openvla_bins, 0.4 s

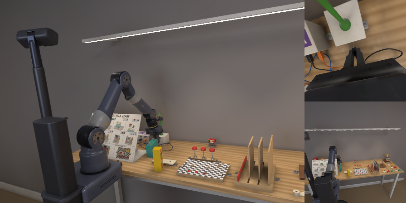R 35 277 1713, 23 88 41, 87 0 -49, 11. Base. Camera 618, -10 -98 -18

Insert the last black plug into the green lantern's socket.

135 126 141 128 128 128 0 128 128 128
